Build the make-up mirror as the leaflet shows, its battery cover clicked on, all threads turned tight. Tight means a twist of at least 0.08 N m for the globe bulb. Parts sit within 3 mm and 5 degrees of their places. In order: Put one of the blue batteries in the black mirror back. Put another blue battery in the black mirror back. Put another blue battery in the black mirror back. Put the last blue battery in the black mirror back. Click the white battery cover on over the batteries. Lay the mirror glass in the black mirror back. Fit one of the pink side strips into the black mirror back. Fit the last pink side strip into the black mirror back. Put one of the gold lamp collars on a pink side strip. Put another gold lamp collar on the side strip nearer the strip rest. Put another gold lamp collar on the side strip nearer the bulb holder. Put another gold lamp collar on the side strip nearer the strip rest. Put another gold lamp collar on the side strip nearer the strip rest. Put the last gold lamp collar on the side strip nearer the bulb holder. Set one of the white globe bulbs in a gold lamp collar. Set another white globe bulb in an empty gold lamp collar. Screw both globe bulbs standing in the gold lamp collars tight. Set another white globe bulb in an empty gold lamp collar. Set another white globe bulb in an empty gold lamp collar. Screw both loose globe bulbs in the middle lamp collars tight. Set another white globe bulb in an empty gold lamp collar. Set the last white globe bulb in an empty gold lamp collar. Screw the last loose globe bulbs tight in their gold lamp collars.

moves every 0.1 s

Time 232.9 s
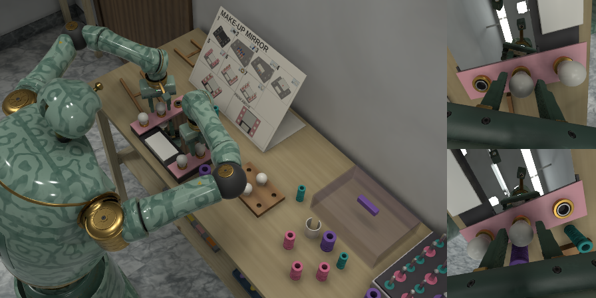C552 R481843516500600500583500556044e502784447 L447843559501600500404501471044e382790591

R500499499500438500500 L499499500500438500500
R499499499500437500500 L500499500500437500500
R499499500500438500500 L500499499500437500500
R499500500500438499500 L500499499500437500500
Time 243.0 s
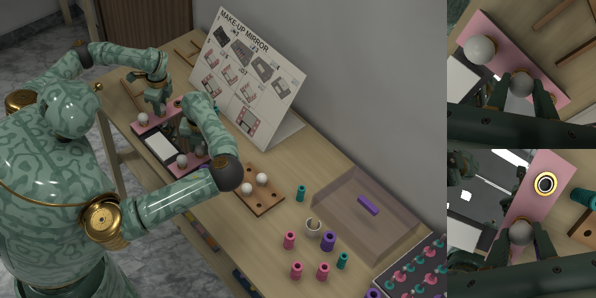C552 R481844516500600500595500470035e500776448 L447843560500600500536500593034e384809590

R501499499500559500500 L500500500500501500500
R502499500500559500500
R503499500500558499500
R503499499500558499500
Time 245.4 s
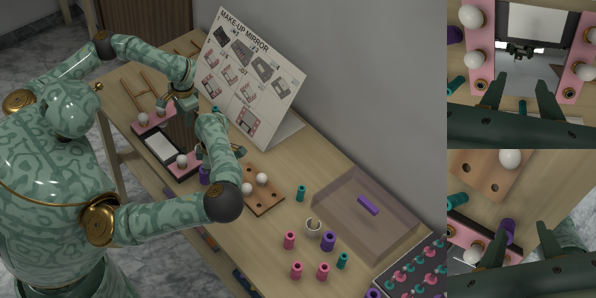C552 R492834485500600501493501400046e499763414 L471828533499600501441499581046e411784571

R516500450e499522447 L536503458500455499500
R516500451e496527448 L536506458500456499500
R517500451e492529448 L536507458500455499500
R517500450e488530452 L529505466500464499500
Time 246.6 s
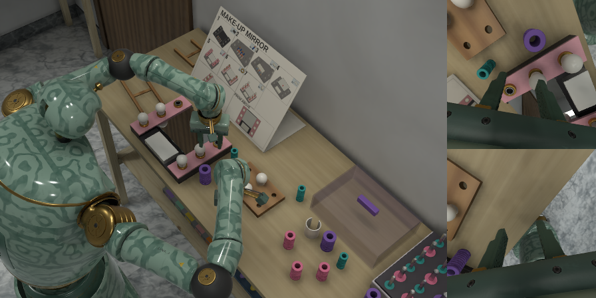C552 R505834449500600500493500400046e493783377 L490831511500600500401500514046e426778546

B510471488
B513458482
B515452479
B515452480
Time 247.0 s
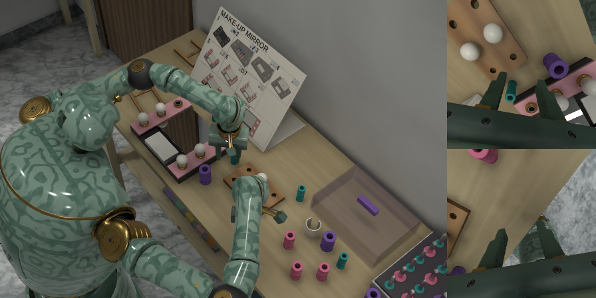C552 R518835433500600500488500401046e502783362 L506831496500600500402500518046e444779534

B513461484
B508474489
hold
hold
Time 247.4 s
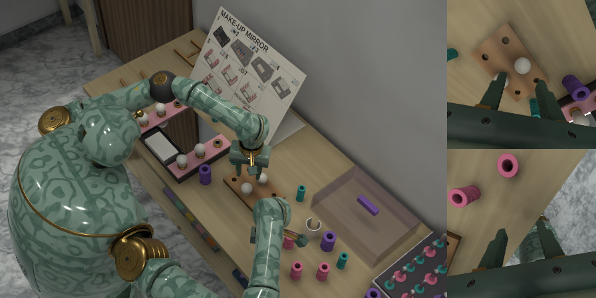C552 R528835420499600500485500401046e509783351 L518831483500600500402500522046e457778524

hold
hold
hold
hold
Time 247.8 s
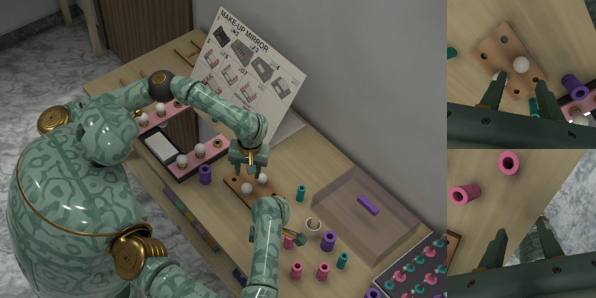C552 R527835421500600500485500401046e509783351 L517831484500600500402500522046e456779524

hold
hold
hold
L500517499
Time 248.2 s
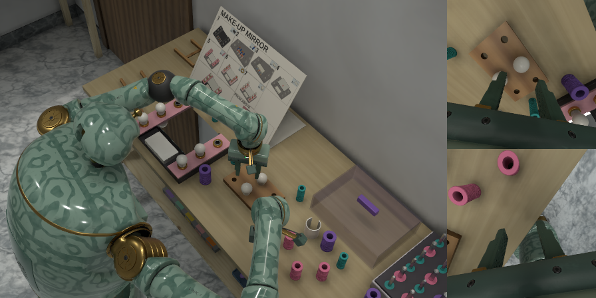C552 R527834421500600500485500401046e509783351 L517831484500600500402500522046e456778524

L500535498500499500500
L499542498
L499537499
L499527500
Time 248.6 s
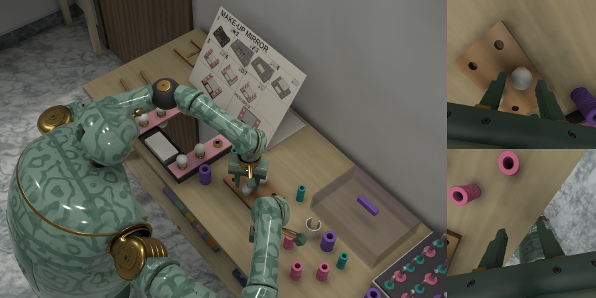C552 R527834421500600500485500401046e509783351 L517847483500600500402500521046e458787525

L499518500
L499508500
hold
L500499500
L500499500500500500485
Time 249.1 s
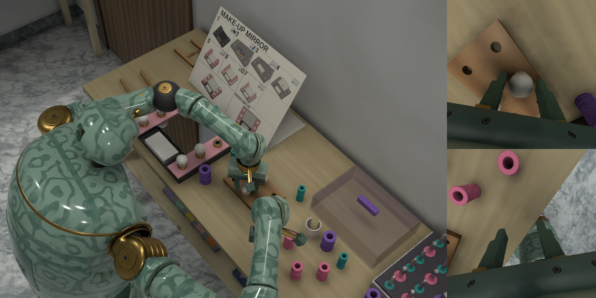C552 R527834421500600500485500401046e509783351 L517851483500600500402500521046e458790526

hold
hold
hold
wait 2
L500487500
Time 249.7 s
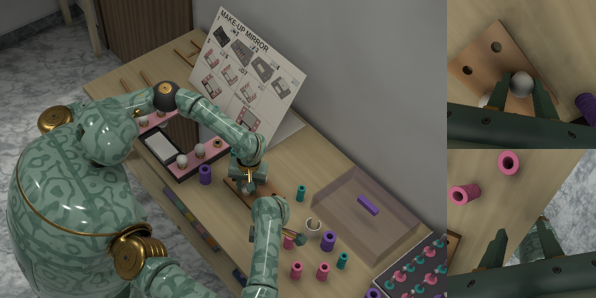C552 R527834421500600500485500401046e509783351 L517851483500600500402500521034e458790525

R499499504500496500500 L499473500
R500498523500476500500 L498458500
R501497544500455500500 L495451502e494468500
R501497557500443500500 L483454508
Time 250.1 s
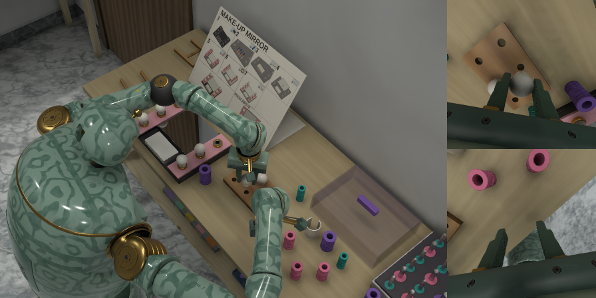C552 R527834430500600500517500401046e514780359 L516836484500600500402500521034e457781525

R501497559500440500500 L468463513
R500497559500439500500 L457473517
R500497559501440500500 L451481520
R501497559501440500500 L449486521
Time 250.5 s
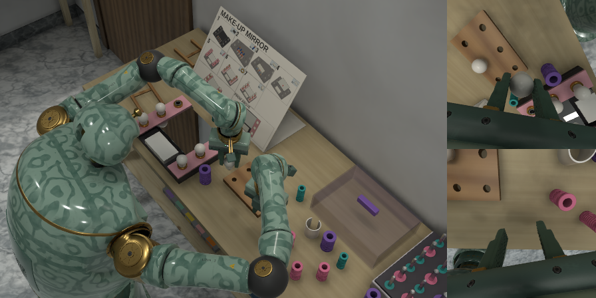C552 R528833454500600499585500447046e523778382 L501824490501600500402501521034e447771539

R501497559501440500500 L448488521
R501497559501439500500 L449488521
R501497559501439500500 L448487521
R501496559501440499500 L449487521
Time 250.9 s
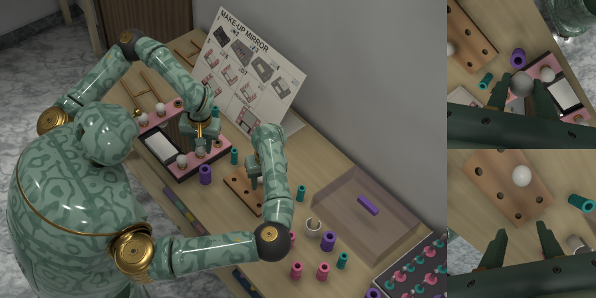C552 R529832478499600500596501530046e526783406 L481819499501600500402501521034e432765554

R501497555501444499500 L452488520
R500498535501463499500 L468493513
R500499513
R501499501 L498500499
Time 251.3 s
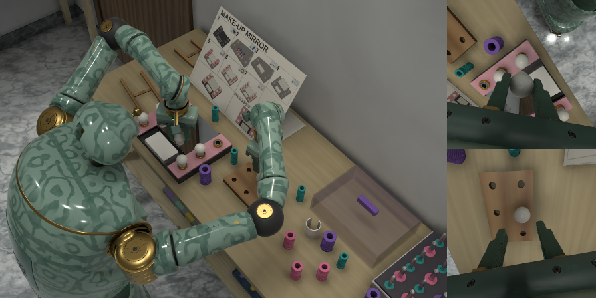C552 R529831493499600500567501574046e524787422 L467815505501600500402501521034e421762561

hold
R499503500
R500517500
R501534500
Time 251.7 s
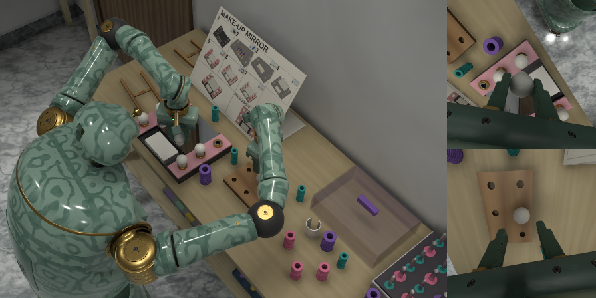C552 R529834493500600500567500574046e525789422 L467815505500600500402500521034e421762561

R501540500
R499536500
R499526499
R499518499 L499499499
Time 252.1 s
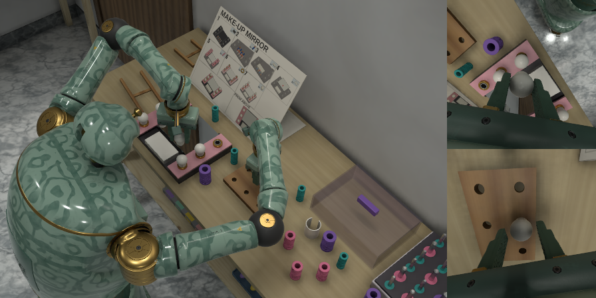C552 R529848493500600500567500574046e525799421 L468816505500600500402500521034e421762561

R500508499
hold
hold
R499499500500499500485
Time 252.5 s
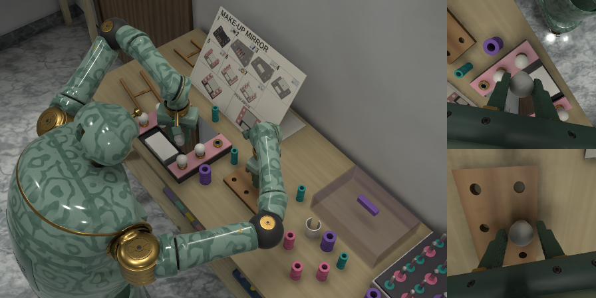C552 R529851493500600500567500574046e525800421 L467815505500600500402500521034e421762561

hold
hold
hold
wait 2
Re500495501
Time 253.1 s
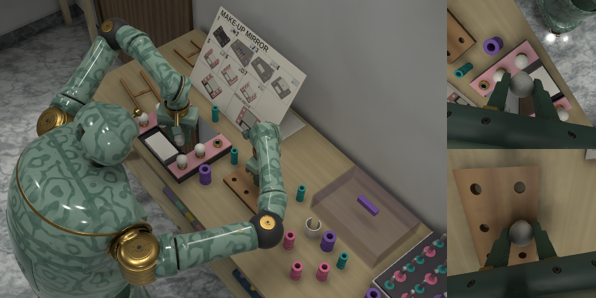C552 R529851493500600500567500575034e525800421 L468815505500600500402500521034e421762561

Re500485500
Re500478500
Re500477501
Re499477502
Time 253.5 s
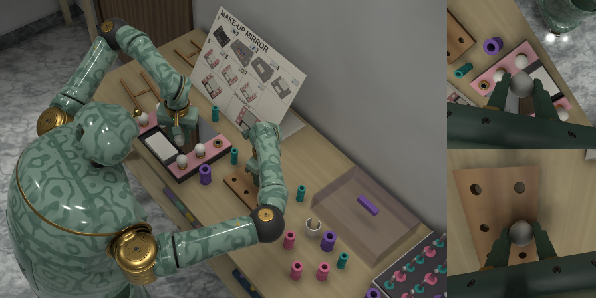C552 R529851493500600500567500575034e525793421 L467816505500600500402500521034e421762561

hold
R500499499500501500500
R500500499
hold
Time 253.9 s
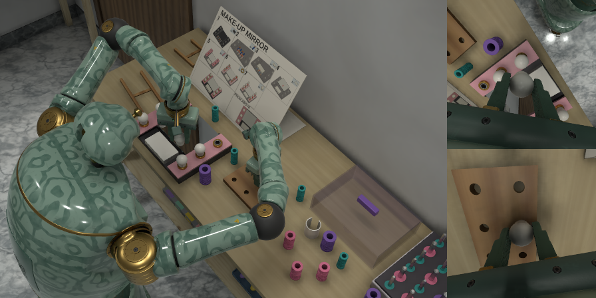C552 R529851493500600500567500574034e525789421 L468815505500600500402500521034e421762561

hold
R499487500e498488501 L498502515500476500500
R499473500e497481501 L496505530500453500500
R498457501 L494505538500442500500
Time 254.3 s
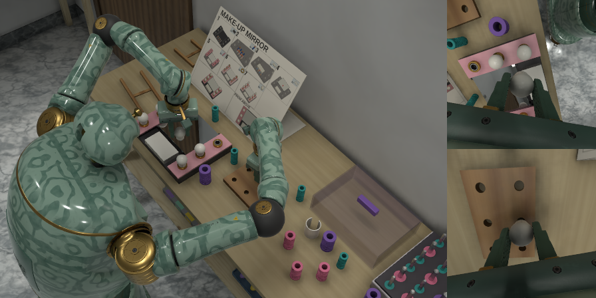C552 R529844493500600500567500574034e524785421 L467817513500600500402500479034e416761563

R497452502500497500500 L494506536500441500500
R492458507499484500500 L496506536500441500500
R485471513499469500500 L496506537501441500500
R481485517500455500500 L495506537501441500500
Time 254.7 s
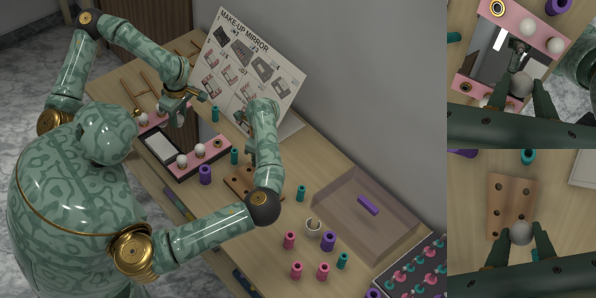C552 R525829497500600500542500591034e522778424 L465820528500600500451500413034e405758566

R480493518500447500500 L495506537501441500500e479502507
R478497520500443500500 L495505536500441500500e483511510
R476499522500442500500 L495506537500441501500e484514511
R476500522500442500500 L495507537500441501500e485514510
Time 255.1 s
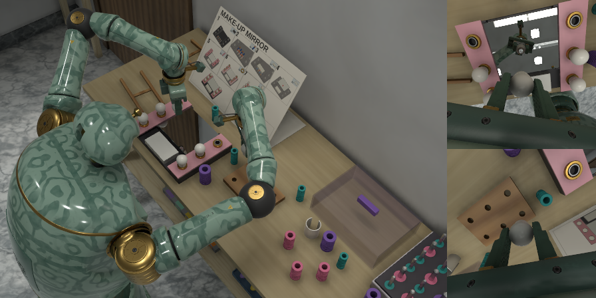C552 R516828506500600500463500593034e519784433 L463822544500600500534500406034e397760569

R476500521500443500500 L496506536501442500500e487514509
R476499521500443500500 L496505536501442500500e486512508
R475499521500443500500 L495506536501441500500e488512507
R476500521500442500500 L495507536500441501500e488511506
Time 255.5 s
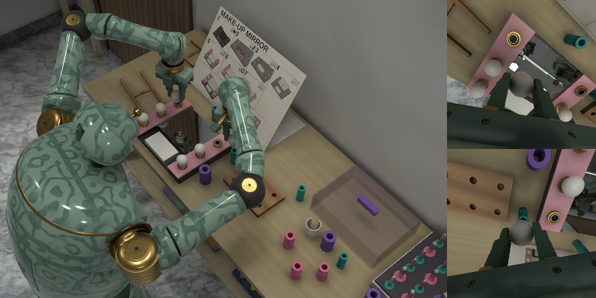C552 R506828515500600500407500536034e514791444 L462825559500600500593500462034e391766573

R478502520500443500500 L495508534500441500500e491508504
R480505518500443500500e483516521 L496510530501442500500e493503502
R483509515500448500500e486513516 L496513525501447500500
R487519511500467500500 L498521519501467500500
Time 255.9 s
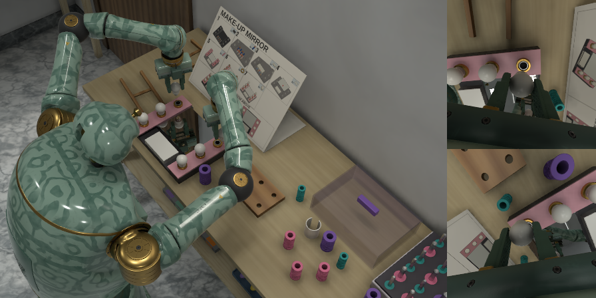C552 R499831522500600500408500462034e507797453 L460830571500600500592500538034e388768574

R490526508 L498527514500487500500
R494519505 L499520508
L499507502
R499499499501500500500
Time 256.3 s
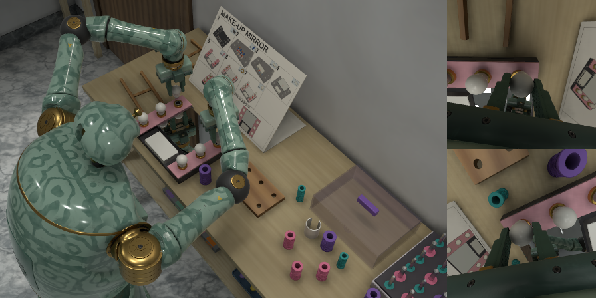C552 R497838524500600500409500458034e505803455 L460837574500600500590500543034e388772575

hold
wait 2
R500499499
hold
R501499498 L500499499
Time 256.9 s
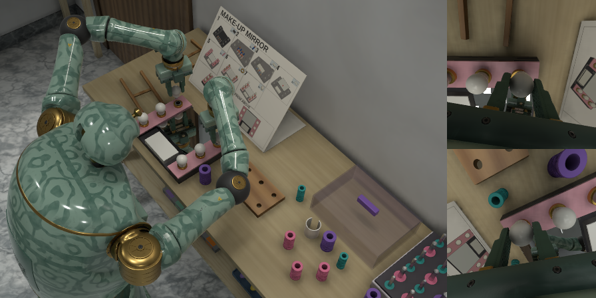C552 R497838523500600500410500457034e505803455 L460837574500600500591500542034e388771575

hold
R500499499
hold
L499499499
R497502504 L501501496
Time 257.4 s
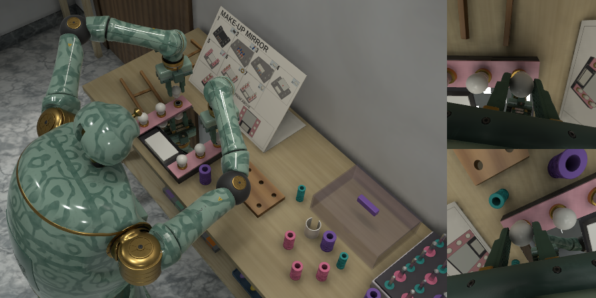C552 R497838523500600500410500457034e506803455 L460837573500600500591500542034e388771575

R493506512 L503504490
R492508514 L503507489
R495508508 L502507493
R499507501 L500506497
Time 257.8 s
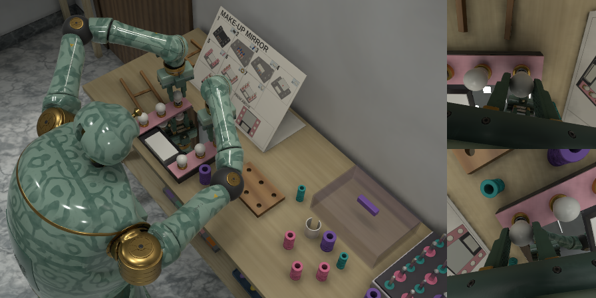C552 R495841528500600500409500457034e502805458 L461840570500600500591500542034e390772575

R500506499 L500506499
R499505500 L499505500
hold
L500502499500500500500
hold
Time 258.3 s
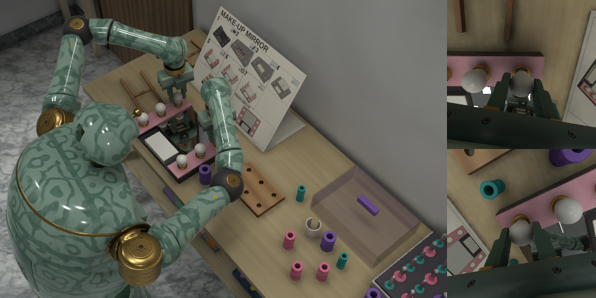C552 R495842527500600500409500458034e502806458 L461841570500600500591500542034e390772576

hold
R499502500 L500500499
R499500500 L500497499
R499499500
R499498500
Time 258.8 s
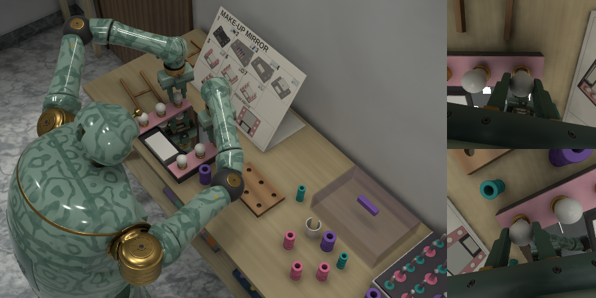C552 R495842527500600500409500457034e502806458 L461841570500600500591500542034e390772575

R499497500
hold
hold
L499499500
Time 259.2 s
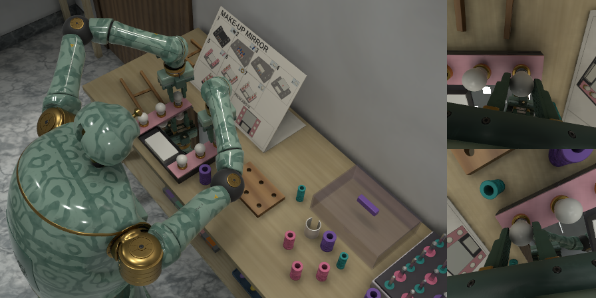C552 R495842527500600500410500457034e502806458 L461840570500600500591500542034e390772575

hold
hold
R499500500 L499500500
L499500500
L499500500
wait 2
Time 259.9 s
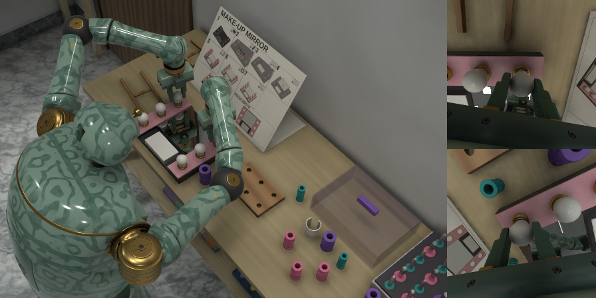C552 R495841528500600500410500457034e501806458 L461840570500600500591500542034e390772575

R500494499 L499494500
R501489497 L499489501
R504490491 L497489507
R505495487 L495494511
